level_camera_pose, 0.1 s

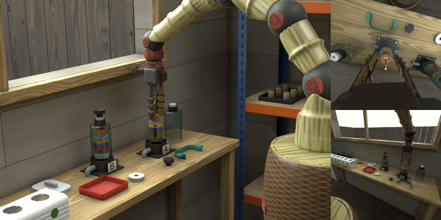R -51 529 2013, -1 100 1, -35 1 -94, 54. Base. Camera 695, -1 25 97, 100 2 0
R487632753499600501465501406054 B500500500

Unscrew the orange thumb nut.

R487633753500600501465500406020
